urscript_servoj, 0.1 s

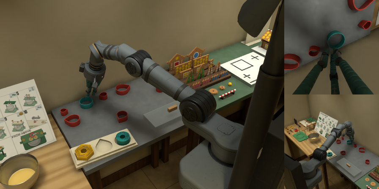R joints 1 -8 67 36 -17 66 -19, 827 76 59, 34 6 -94, -14 99 1, 17. Torso joints 722. Base. Camera -233 677 944, 59 -53 -61, -68 -73 -2
servoj([0.0150, -0.1351, 1.1767, 0.6352, -0.2938, 1.1460, -0.3378])
rq_move(221)
set_torso([0.722])
set_base([0.000, 0.000, 0.0000])

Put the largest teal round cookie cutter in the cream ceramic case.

servoj([0.0200, -0.1416, 1.1754, 0.6504, -0.2873, 1.1260, -0.3313])
set_base([0.000, 0.000, -0.0001])
